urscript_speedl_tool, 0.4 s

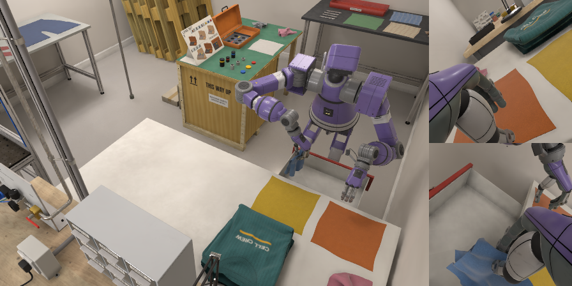R 409 1145 1187, -12 99 8, 82 14 -55, 3, tips 15 40 122, 21 58 125, 4 57 124, -12 53 122. L 585 1185 955, -15 97 -22, 54 26 80, 35, tips 15 -22 125, 21 -72 126, 4 -72 126, -13 -73 122. Base. Camera 2067, -1 67 75, 100 2 0

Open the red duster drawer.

speedl(in_tool([0.000, 0.000, 0.000, 0.00, 0.00, 0.00]), a=5) # right
rq_move(255) # right
set_thumb([0.000, 0.000, 0.000]) # right
set_index([0.000, 0.000, 0.000]) # right
set_middle([0.000, 0.000, 0.000]) # right
set_ring([0.000, 0.000, 0.000]) # right
speedl(in_tool([0.000, 0.000, 0.000, 0.00, 0.00, 0.00]), a=5) # left
rq_move(161) # left
set_thumb([0.000, 0.000, 0.000]) # left
set_index([0.000, 0.000, 0.000]) # left
set_middle([0.000, 0.000, 0.000]) # left
set_ring([0.000, 0.000, 0.000]) # left
set_base([0.004, 0.011, 0.000])
